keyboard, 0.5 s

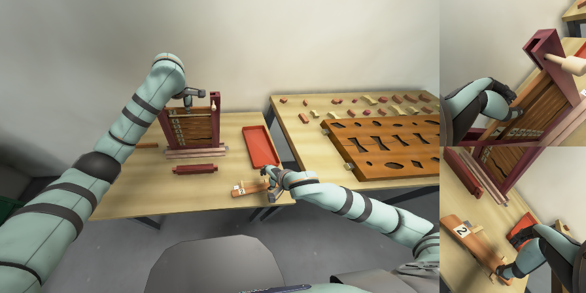R 193 545 241, 0 100 0, -22 0 98, 49, tips 13 8 104, 18 70 105, 4 70 106. L -112 361 443, 0 100 -4, 4 -4 -100, 7, tips 14 -31 105, 19 -51 104, 4 -50 103. Base. Camera 1344, 1 80 60, 100 -2 0

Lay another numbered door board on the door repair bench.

R> x1 L> r78 k1 x7
